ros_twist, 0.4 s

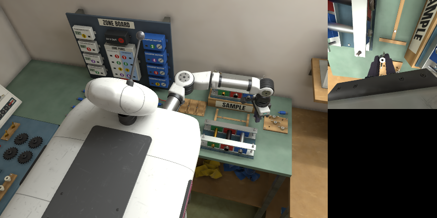R 657 -416 937, 1 0 -100, 92 39 0, 16. Base. Camera -246 -286 2034, 60 24 -76, 29 -95 -8

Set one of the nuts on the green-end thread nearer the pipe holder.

twist: {linear: {x: -0.056, y: 0.208, z: 0.051}, angular: {x: 0.00, y: 0.00, z: 0.00}}
gripper: {position: 0.000}
cmd_vel: {linear: {x: 0.000, y: 0.000}, angular: {z: 0.000}}
